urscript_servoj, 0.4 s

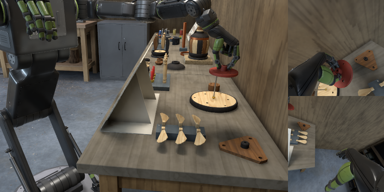R joints 98 54 -66 120 -104 98 -118, 448 -204 375, 0 0 -100, 100 0 0, 96, tips 15 -12 123, 21 106 124, 4 106 125, -13 107 122, -28 104 102. L joints 89 22 -76 39 50 -75 55, 723 304 245, 0 -1 -100, -80 -60 1, 16, tips 16 -31 125, 23 -63 125, 6 -61 125, -10 -41 60, -21 -41 54. Torso joints 453. Base. Camera 1094 -523 464, -62 69 -36, 74 67 1
servoj([1.7174, 0.9425, -1.1524, 2.0970, -1.8187, 1.7145, -2.0652]) # right
rq_move(0) # right
set_thumb([0.015, -0.012, 0.123]) # right
set_index([0.021, 0.106, 0.124]) # right
set_middle([0.004, 0.106, 0.125]) # right
set_ring([-0.013, 0.107, 0.122]) # right
set_little([-0.028, 0.104, 0.102]) # right
servoj([1.5490, 0.3829, -1.3328, 0.6823, 0.8698, -1.3052, 0.9659]) # left
rq_move(213) # left
set_thumb([0.016, -0.031, 0.125]) # left
set_index([0.023, -0.063, 0.125]) # left
set_middle([0.006, -0.061, 0.125]) # left
set_ring([-0.010, -0.041, 0.060]) # left
set_little([-0.021, -0.041, 0.054]) # left
set_torso([0.453])
set_base([0.000, 0.000, 0.0000])

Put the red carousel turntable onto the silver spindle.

servoj([1.7154, 0.9431, -1.1535, 2.0984, -1.8208, 1.7131, -2.0645]) # right
servoj([1.5441, 0.5998, -1.2873, 0.7965, 0.9007, -1.2891, 0.8396]) # left
rq_move(254) # left
set_thumb([0.017, -0.036, 0.123]) # left
set_index([0.023, -0.060, 0.124]) # left
set_middle([0.006, -0.059, 0.124]) # left
set_ring([-0.010, -0.041, 0.059]) # left
set_torso([0.454])
